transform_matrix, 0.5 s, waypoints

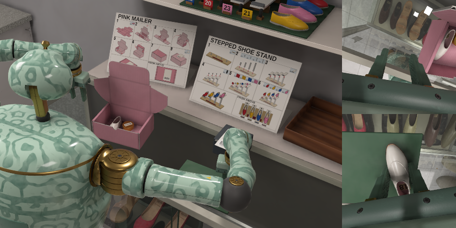R 413 -476 24, 0 0 -100, 18 -98 0, 36. L 501 215 141, 9 0 -100, 6 -100 0, 40. Base. Camera -617 -700 1105, 73 33 -60, 42 -91 2
right matrix: 0.984 0.177 -0.003 0.413 0.177 -0.984 0.000 -0.476 -0.003 -0.001 -1.000 0.024; gripper: 0.036
left matrix: 0.994 0.061 0.088 0.501 0.061 -0.998 0.001 0.215 0.088 0.005 -0.996 0.141; gripper: 0.040
base: 0.000 0.000 0.000

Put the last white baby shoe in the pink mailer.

right matrix: 0.984 0.176 -0.002 0.414 0.176 -0.984 0.000 -0.472 -0.002 -0.001 -1.000 0.065; gripper: 0.024
